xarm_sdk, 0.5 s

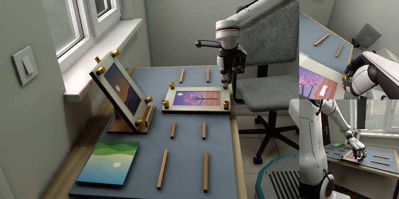R 469 -84 69, 0 3 -100, -26 -97 -3, 26, tips 22 42 177, 34 90 178, 9 90 178, -14 57 92, -31 55 84. Base. Camera 647 1109 632, 12 -88 -47, -99 -8 -10
arm.set_servo_cartesian([468.5, -84.4, 69.3, -178.5, 0.3, -15.1])
arm.set_gripper_position(164)
arm.move_thumb(21.5, 42.3, 176.7)
arm.move_index(34.2, 90.0, 178.2)
arm.move_middle(9.3, 89.6, 178.0)
arm.move_ring(-13.9, 57.3, 92.0)
arm.move_little(-30.7, 55.5, 84.4)
base.move(0.0, 0.0, 0.0)

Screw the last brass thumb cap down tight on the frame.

arm.set_servo_cartesian([467.0, -84.6, 70.9, -179.0, -0.2, 39.2])
arm.set_gripper_position(166)
arm.move_thumb(20.8, 41.9, 176.8)
arm.move_index(34.2, 89.9, 178.2)
arm.move_middle(9.2, 89.4, 178.0)
arm.move_ring(-13.9, 57.4, 93.2)
arm.move_little(-30.3, 55.9, 84.1)
base.move(0.1, 0.1, 0.0)
